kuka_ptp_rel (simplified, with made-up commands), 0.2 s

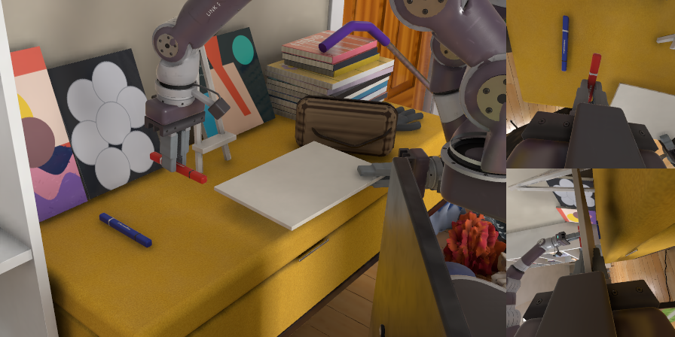R joints -17 51 85 66 -31 -109 78, 347 15 52, 69 73 -1, 0 -1 -100, 12. L joints 18 44 16 73 3 41 -21, 547 340 136, 10 0 -99, -1 -100 0, 13. Torso joints 389. Camera -179 974 612, 58 -68 -46, -75 -66 2

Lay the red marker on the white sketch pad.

R: PTP_REL {A1 0.34, A2 -6.79, A3 1.08, A4 5.79, A5 -0.37, A6 0.01, A7 -0.16}
R: GRIP(0.3)
L: PTP_REL {A1 -4.12, A2 -6.75, A3 3.00, A4 7.71, A5 -0.32, A6 -4.01, A7 3.86}
L: GRIP(0.0)
